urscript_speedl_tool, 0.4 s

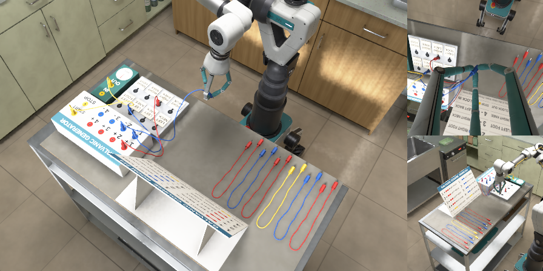R 28 951 795, -12 99 6, 58 12 -81, 11, tips 0 -10 198, 12 7 199, -9 6 198. Base. Camera 1157, 1 84 55, 100 -1 0

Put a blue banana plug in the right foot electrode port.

speedl(in_tool([-0.110, -0.202, 0.030, 0.22, -0.30, 0.14]), a=5)
rq_move(255)
set_thumb([0.000, 0.000, 0.000])
set_index([-0.003, 0.000, -0.002])
set_middle([0.000, 0.000, 0.000])
set_base([0.000, 0.000, 0.000])
